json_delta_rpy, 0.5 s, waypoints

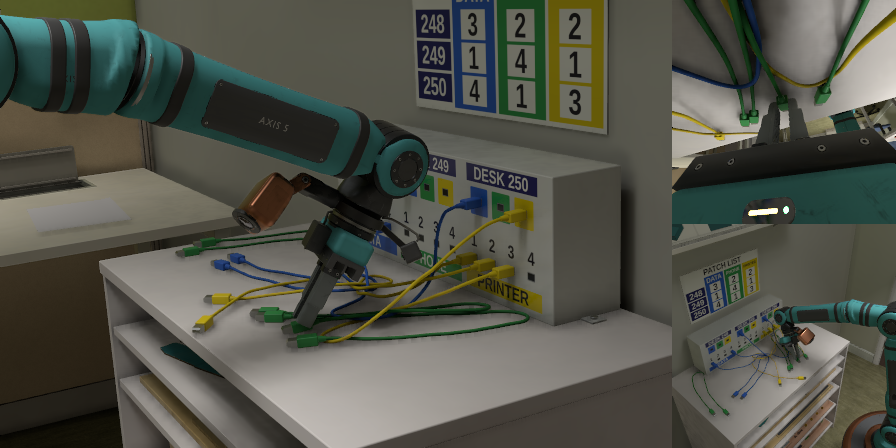R 623 -47 24, -45 28 -85, -53 -85 0, 14. Camera -194 -963 436, 67 70 -24, 71 -70 -6

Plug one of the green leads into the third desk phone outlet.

{"arm": {"position": {"x": 14.1, "y": -14.6, "z": 37.9}, "rotation": {"roll": -2.3, "pitch": -3.4, "yaw": -3.4}, "grip": 0.00}}
